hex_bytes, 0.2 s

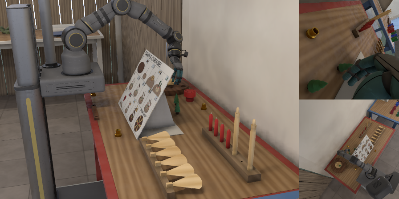R 113 477 1598, -24 97 -7, 26 0 -97, 37, tips 13 15 105, 20 64 105, 6 64 106. Base. Camera 594, -1 34 94, 100 2 0

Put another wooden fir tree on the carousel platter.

83A8538B58087FD80F8A8800800800800800800800800800800800800
